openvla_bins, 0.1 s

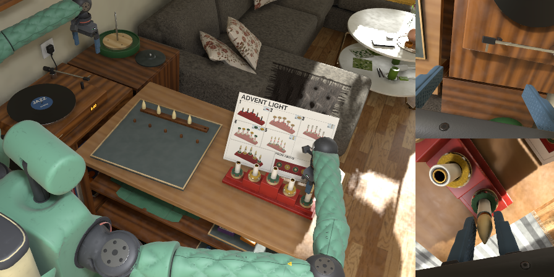R 392 189 1638, -6 72 69, 77 -40 49, 26. L -545 -417 1955, -6 73 68, -87 -37 32, 110. Camera 1361, 6 -73 -69

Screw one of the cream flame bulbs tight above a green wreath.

128 128 128 128 128 128 20 128 128 128 128 128 128 255
